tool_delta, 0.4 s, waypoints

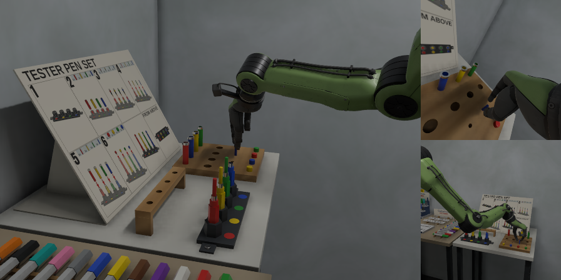R 74 304 917, 0 100 5, -8 -5 99, 8, tips 15 30 125, 16 62 126, 6 43 74, -10 40 66. Camera 1208, 1 31 95, 100 -3 0

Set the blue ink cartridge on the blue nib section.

R500499515500500496499t500500500i500500500m500500500r500500500
